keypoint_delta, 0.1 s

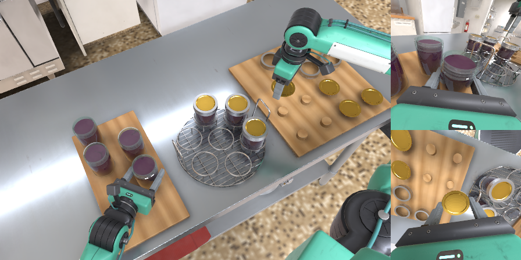R 233 727 580, -1 100 0, -56 0 -83, 65. L -148 827 371, 35 24 90, 93 0 -36, 65. Base. Camera 882, -2 86 52, 100 2 0

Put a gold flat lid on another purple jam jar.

R451490480494501490506500508 L500500500485500505515500494 B500500500
